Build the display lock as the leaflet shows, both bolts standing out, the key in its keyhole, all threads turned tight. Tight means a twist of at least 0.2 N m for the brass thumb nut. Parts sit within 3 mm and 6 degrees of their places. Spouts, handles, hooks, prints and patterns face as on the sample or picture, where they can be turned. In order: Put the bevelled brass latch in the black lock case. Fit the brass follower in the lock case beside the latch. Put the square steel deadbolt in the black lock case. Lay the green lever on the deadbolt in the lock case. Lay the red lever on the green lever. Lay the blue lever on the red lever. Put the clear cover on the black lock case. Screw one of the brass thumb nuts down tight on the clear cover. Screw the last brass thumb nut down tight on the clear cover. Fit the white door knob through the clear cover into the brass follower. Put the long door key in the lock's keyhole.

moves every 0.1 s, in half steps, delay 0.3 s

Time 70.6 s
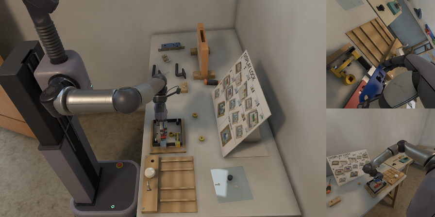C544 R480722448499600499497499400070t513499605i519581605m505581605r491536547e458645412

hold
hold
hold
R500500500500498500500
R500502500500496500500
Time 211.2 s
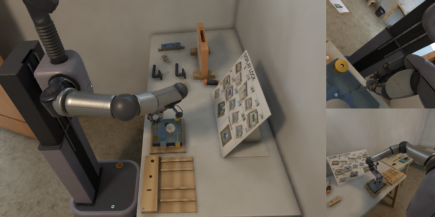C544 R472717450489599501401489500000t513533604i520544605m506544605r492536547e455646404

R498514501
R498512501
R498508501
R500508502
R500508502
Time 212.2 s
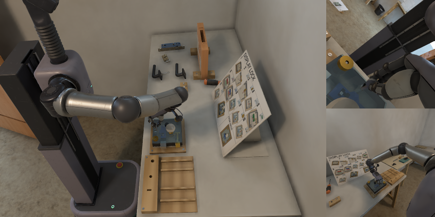C544 R472722450489599501401489500000t513533604i520544605m506544605r492536547e456648404

hold
Rt500504498i499498499m500498499
Rt500499500i500499500m500499500
Rt500499500i500502500m500502500
Rt500498500i500503500m500503500
Rt500497500i500504500m500504500
Rt500492500i500509500m500509500r500499502
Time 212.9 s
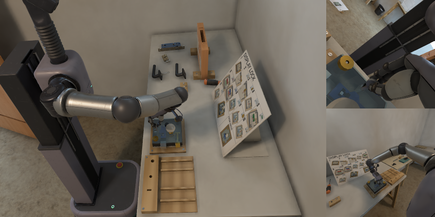C544 R472722450489599501401489500000t513531604i520545606m506544605r492536547e456648404

Rt500491500i500511500m500511500r500499504
Rr500499505
Rr500499505
Rr500499504
Rr500499503
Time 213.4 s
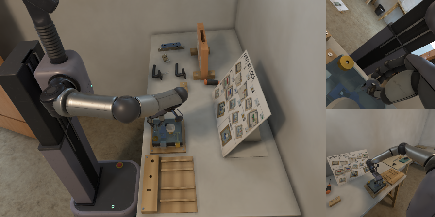C544 R472722450489599501401489500019t513523605i520555605m506555605r492535549e456648404

Rr500500502
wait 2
R500486502
R500470502
R498444501
R498424501t500496500i500504500m500504500
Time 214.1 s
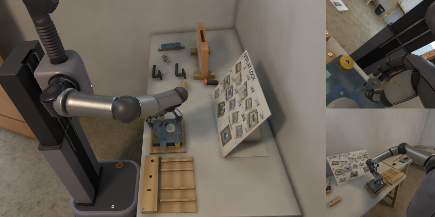C544 R472722450489599501401489500024t513521604i520558605m506558605r492534555e456648404

R498412501t500487500i500512500m500512500
R498410501t500480500i500520500m500520500
R498424501t500476500i500524500m499524500
R498440501t500479498i499517499m499520499
R498464501i499510498m500512499
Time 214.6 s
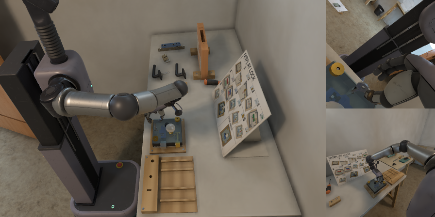C544 R472710450490599501401490500040t513514605i520566606m506566606r492534555e454641402

hold
hold
hold
R500498502
hold
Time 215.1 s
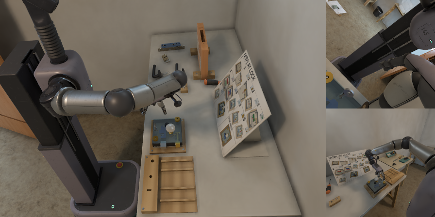C544 R472701450489599501401489500081t513490603i519587605m506589605r492534555e453637401

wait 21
R498506493500488498500t500504501i500499500m500497500
R498514485503474497500t500516501i500490500m500489500
R495528470503450495500t500517501i500489500m500487500
R494538457504432491500t500514500i501491499m500487500
R492548447503416488500t500512500i501491499m500488500
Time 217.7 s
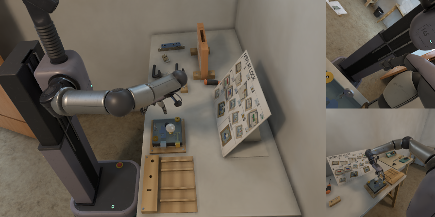C544 R472701449490599501401490495077t513494604i519583606m506585605r492534555e453637401

R493552443503410486500t500507500i500489500m500488500
R494554447501418488500t500505500i500498500m500499500
R496556458500432490500t500509500i500498500m500499500r500500499
R496554474499456494500t500500501m500499500r500500501
R497548487t500503500i500496500m500496500r500500499e503522497
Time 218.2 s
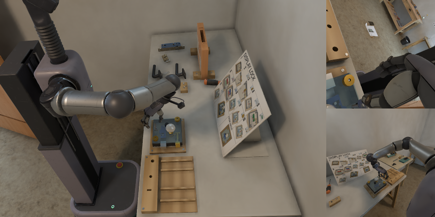C544 R471711439497600500416497446043t513512604i520568605m506567605r492534555e452638400

R499532498t500498500r500500501e503522497
R498518500t500502499i500499500m500499500e502514499
R500504502500500498500t500498500i500499500m500499500
R498500501
hold
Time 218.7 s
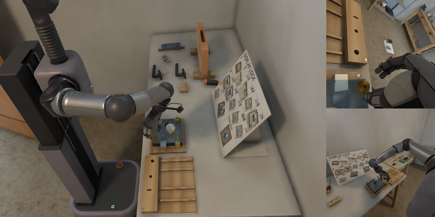C544 R471719436499600500428499431037t513516604i520565605m506565605r492534556e453641399

hold
R500514502t500503500i500499500m500499500r500500499
R500530502t500509499i500496500m500496500r500500498
R499542504t500503500i500498500m500499500r500500499
R500542502498498500500t500498500i500500501r500500501
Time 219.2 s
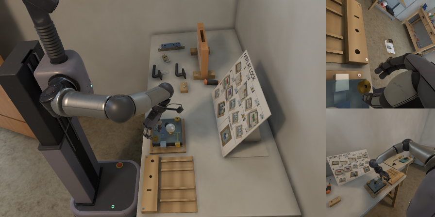C544 R471720436500600500428500431038t513515604i520565605m505565605r492534556e453641399

R498530501i500501500
R498516501
R498506501500500500500
Rt500504500i500495500m500496500
Rt500512500i500488500m500488500
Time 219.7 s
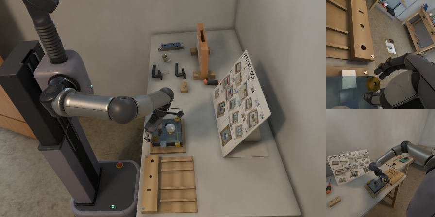C544 R471727436500600500428500430035t513516604i520563605m505563605r492534556e454645401

Rt500507499i500497499m500497499r500500499
Rt500501500i500497500m500498500
Rt500503499i499497499m500498499
Rt501514496i499491498m499492498r500500498
Rt502524492i498487496m499488496
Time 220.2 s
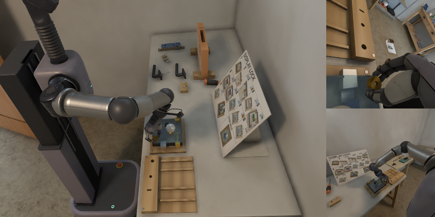C544 R471727436500600500428500430023t513521604i520556605m506557605r492534555e454645401

Rr500500498
R497496503500504500500r500500498
R497496503500526500500t502523492m500490496r500500498
R497498503500550500500t502523491i499488496r500500498
R498498501500570500500t503526490i498487496m500488495r500500498
R498498501500576500500r500500498
R497498503500558500500r500500498
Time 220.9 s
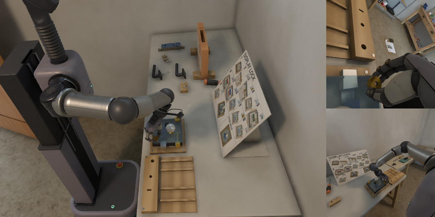C544 R471727436500600500424500435018t512524604i520554605m505554605r492534552e454646400

Rt508525490r500501498
hold
Rt511525490r500501499
hold
hold
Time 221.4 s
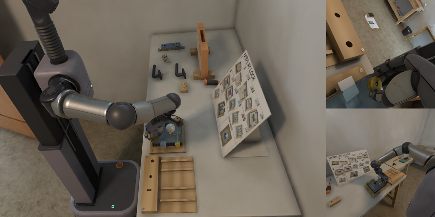C544 R471727436500600500405500468016t507525604i520553605m505554604r492535548e452647397

R498498501500518500500t511525490i498486495r500501499
R498498501500536500500
R498498501500552500500
R498498500500554500500
R500498502500540500500t513525490
R500496502500524500500
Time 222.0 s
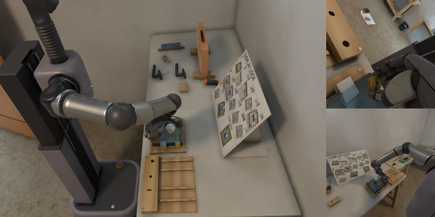C544 R471727436500600500402500479016t508525604i521553605m506553604r492536547e452648395

Rt516524490i497489495
Rt517523491i496489496m499490496
hold
hold
Rt510512497i499493498m499495498
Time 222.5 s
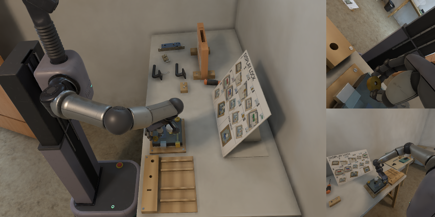C544 R471727436499600500400499499015t506525603i521552605m506554604r492536547e450648393

R500498500t499500500i501499500m501500500
Rt500499500i501501500m501502500
Rt500497500i500502500m501503500
Rt501496500i500503500m500503500
Rt503492500i500507499m500507500r500499502
Rt505494500i499507499m499506500r500498505
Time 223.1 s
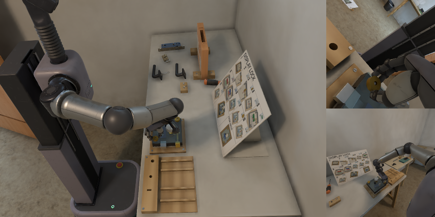C544 R471727436499600500400499500019t505524603i521554605m506556605r492536547e450648393

Rt505496501i499505500m499503500r500498506
Rt504499501r500499505
Rr500500504
Rr500500502
Rt501500500
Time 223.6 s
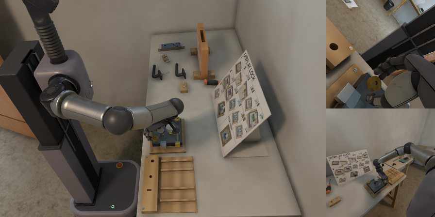C544 R471727436499600500400499500034t510516604i520562605m505562605r492534552e450648392

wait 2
R498482501r500500501
R498460501
R498428501
R497404503t500496500i500504500m500505500
R499388504t500489500i500511500m500511500
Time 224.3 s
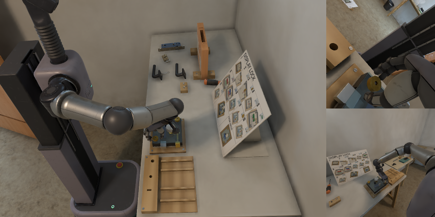C544 R471726436499600500400499500034t512516604i520563605m505562605r492534555e450647392

R498384501e479454485
R500400502
R498424501
R498454501
hold
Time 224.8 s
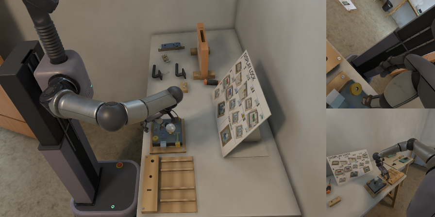C544 R471707436500600500400500500053t512507604i520572605m505572605r492534556e446638389

R500490502
hold
hold
hold
hold
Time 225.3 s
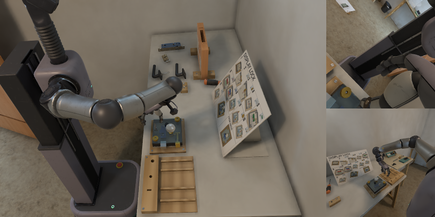C544 R471699436499600500400499500055t512505604i520573605m505573605r492534556e445636389

hold
hold
hold
hold
hold
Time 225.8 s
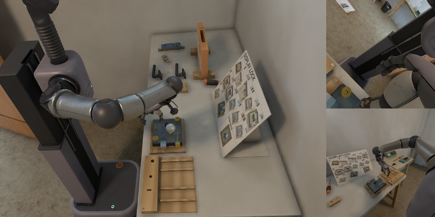C544 R471699436499600500400499500055t512505604i520573605m505573605r492534556e445636389

hold
hold
hold
hold
hold
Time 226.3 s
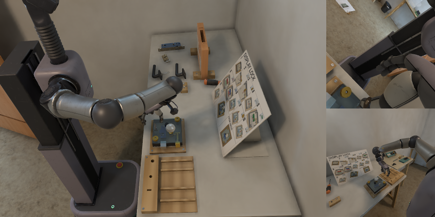C544 R471699436499600500400499500055t512505604i520573605m505573605r492534556e445636389

done
